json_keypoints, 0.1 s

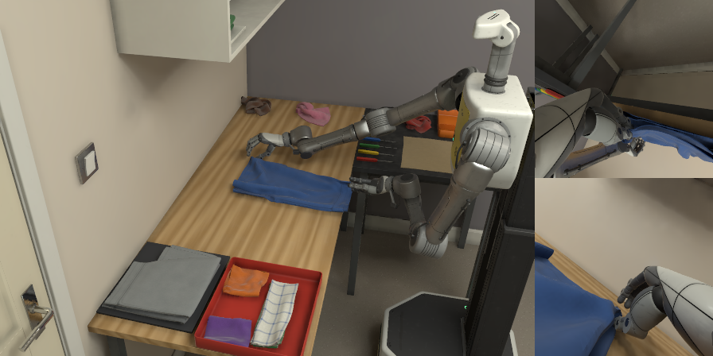R 902 -319 36, 63 15 -76, 74 18 65, 25, tips 15 30 134, 25 72 136, 6 71 135, -12 71 131. L 463 -182 33, 99 9 9, -13 74 66, 0, tips 18 -47 135, 27 -56 136, 8 -55 135, -11 -51 132. Base. Camera 359 1663 1195, 20 -83 -53, -97 -24 0
{"right": {"points": [826.9, -337.3, 127.8, 885.6, -323.5, 21.6, 919.2, -315.5, 50.9], "thumb": [15.1, 29.6, 134.2], "index": [24.8, 71.7, 135.7], "middle": [6.3, 70.6, 135.3], "ring": [-11.6, 70.5, 131.5]}, "left": {"points": [344.3, -193.7, 21.6, 461.9, -175.0, 39.4, 464.6, -189.7, 26.1], "thumb": [17.9, -46.8, 134.9], "index": [26.9, -56.2, 136.4], "middle": [8.3, -54.6, 134.9], "ring": [-11.4, -51.1, 131.5]}, "base": [0.0, 0.0, 0.000]}

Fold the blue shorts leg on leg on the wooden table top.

{"right": {"points": [826.4, -339.1, 128.5, 884.6, -325.3, 21.9, 919.1, -317.1, 51.9], "thumb": [14.8, 28.5, 134.3], "index": [24.8, 72.1, 134.8], "middle": [6.3, 72.4, 135.3], "ring": [-11.6, 71.4, 131.5]}, "left": {"points": [344.3, -193.5, 21.7, 461.9, -174.8, 39.5, 464.5, -189.5, 26.2], "thumb": [24.5, -91.8, 108.3], "index": [17.7, -28.7, 122.0], "middle": [5.7, -41.5, 128.0], "ring": [-11.4, -50.9, 130.8]}, "base": [0.2, 0.0, 0.000]}
